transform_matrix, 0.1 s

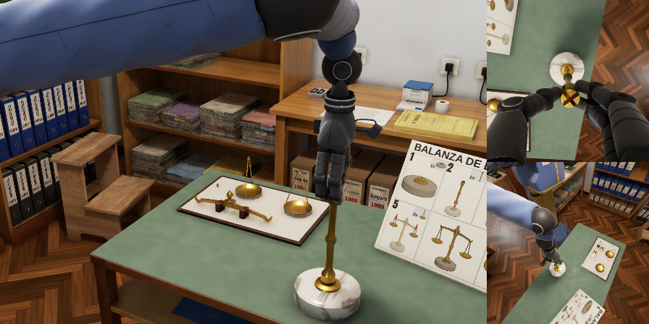R 762 -567 1131, -2 -3 -100, -97 -23 2, 19, tips 0 -21 176, 15 21 178, -15 19 177. Base. Camera -166 -1076 1670, 71 57 -41, 63 -78 0
matrix: 0.232 -0.973 -0.018 0.762 -0.973 -0.231 -0.027 -0.567 0.022 0.023 -0.999 1.131; gripper: 0.019; thumb: 0.000 -0.021 0.176; index: 0.015 0.021 0.178; middle: -0.015 0.019 0.177
base: 0.000 0.000 0.000

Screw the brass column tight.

matrix: -0.208 -0.978 -0.020 0.762 -0.978 0.208 -0.030 -0.569 0.034 0.013 -0.999 1.130; gripper: 0.004; thumb: 0.000 -0.014 0.173; index: 0.015 0.013 0.175; middle: -0.015 0.015 0.175
